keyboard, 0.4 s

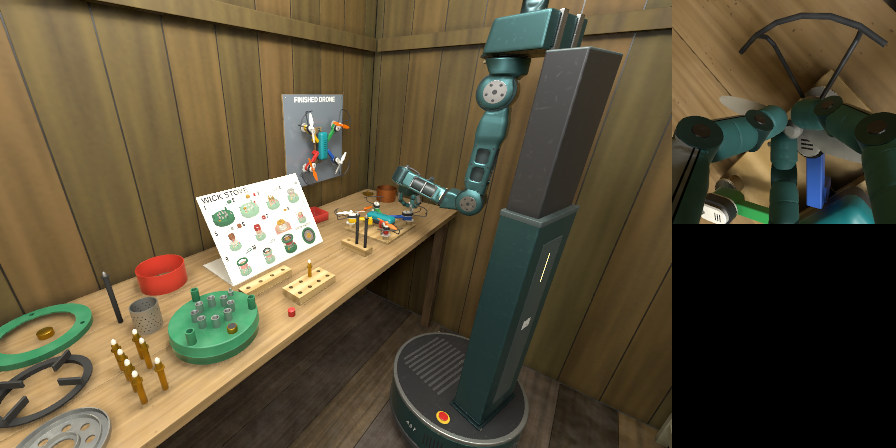R 347 460 1288, 25 87 42, -44 49 -75, 7, tips 0 -7 151, 12 7 152, -13 7 152. Base. Camera 1352, 0 40 92, 100 -1 0

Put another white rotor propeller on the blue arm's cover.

> f11 x7
